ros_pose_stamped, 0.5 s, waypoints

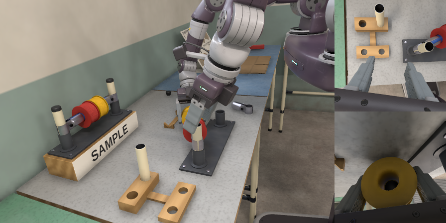R 472 -7 44, -13 67 -73, -98 -19 -1, 81. L 406 340 217, 39 -18 -90, -41 -91 1, 56. Base. Camera 341 853 476, 23 -88 -41, -97 -21 -10
right_pose: {position: {x: 0.4721, y: -0.0069, z: 0.0440}, orientation: {x: -0.720, y: 0.590, z: 0.280, w: 0.235}}
right_gripper: {position: 0.0814}
left_pose: {position: {x: 0.4062, y: 0.3397, z: 0.2166}, orientation: {x: 0.954, y: -0.206, z: 0.213, w: 0.049}}
left_gripper: {position: 0.0563}
base: {forward: 0.0000, left: 0.0000, turn_left: 0.000}

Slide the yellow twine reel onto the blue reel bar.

right_pose: {position: {x: 0.4645, y: 0.0302, z: 0.0494}, orientation: {x: -0.720, y: 0.590, z: 0.281, w: 0.235}}
right_gripper: {position: 0.0714}
base: {forward: 0.0002, left: 0.0000, turn_left: 0.000}
